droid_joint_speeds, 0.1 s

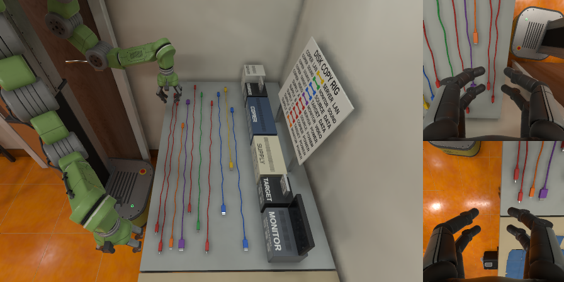R joints 46 23 -2 93 117 152 64, 400 -523 927, 0 0 -100, 99 12 0, 50, tips 18 -33 147, 18 33 147, -18 33 147, -18 -33 147. L joints -8 -28 56 82 124 142 139, 410 152 921, 0 1 -100, -99 -12 0, 32, tips 18 25 146, 18 -23 146, -18 -23 146, -18 23 146. Torso joints 797. Base. Camera 661 -713 1677, -3 63 -77, 100 8 2

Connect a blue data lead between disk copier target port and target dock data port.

[-0.01, -0.11, -0.02, 0.11, 0.04, -0.02, 0.31, 0.66, 0.000, 0.030, 0.000, 0.000, -0.031, 0.000, 0.000, -0.031, 0.000, 0.000, 0.031, 0.000, -0.22, 0.07, -0.01, -0.09, -0.01, 0.01, -0.11, 0.69, 0.000, 0.000, 0.000, 0.000, 0.000, 0.000, 0.000, 0.000, 0.000, 0.000, 0.000, 0.000, 0.000, 0.000, 0.000, 0.00]
